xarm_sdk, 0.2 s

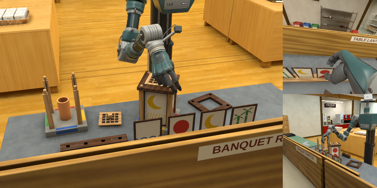R 637 -160 271, 23 43 -87, 94 -34 8, 28, tips 15 25 124, 24 68 125, 6 69 126, -10 40 66, -21 39 60. Base. Camera 1522 -503 800, -83 20 -51, 23 97 0
arm.set_servo_cartesian([637.1, -160.0, 270.6, 174.8, -29.0, 72.9])
arm.set_gripper_position(247)
arm.move_thumb(14.7, 25.4, 124.4)
arm.move_index(23.5, 68.1, 125.2)
arm.move_middle(6.2, 68.6, 125.7)
arm.move_ring(-9.8, 40.3, 66.0)
arm.move_little(-21.3, 39.3, 59.6)
base.move(0.0, 0.0, 0.0)

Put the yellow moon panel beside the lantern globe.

arm.set_servo_cartesian([657.0, -109.9, 270.6, 174.3, -28.0, 80.1])
arm.set_gripper_position(249)
arm.move_thumb(14.7, 25.1, 124.5)
arm.move_index(23.5, 68.7, 126.0)
arm.move_middle(6.2, 68.8, 125.7)
arm.move_little(-20.5, 39.3, 58.9)
